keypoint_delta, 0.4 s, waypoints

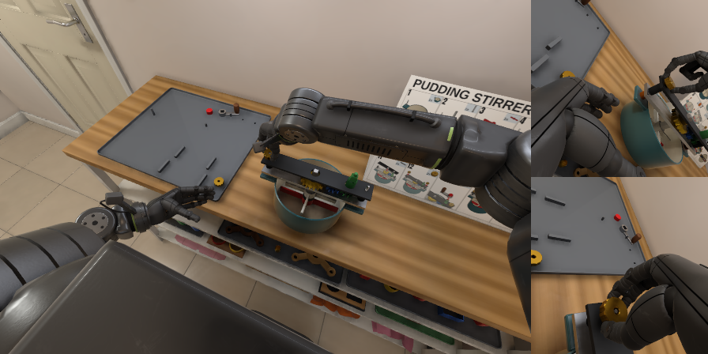R 11 427 379, 0 100 -3, -39 2 92, 19, tips 12 24 104, 21 56 105, 5 55 105, -8 34 50, -17 33 45. L -139 459 260, 99 3 -12, -10 -36 -93, 81, tips 13 10 103, 18 -89 104, 3 -90 105, -11 -90 102, -24 -88 86. Base. Camera 585, 0 81 59, 100 0 0

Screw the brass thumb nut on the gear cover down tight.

R500499499481500518519498494t504525490i497486495m500487495r500500499l500500498 L499500500500500499500500499 B500500500
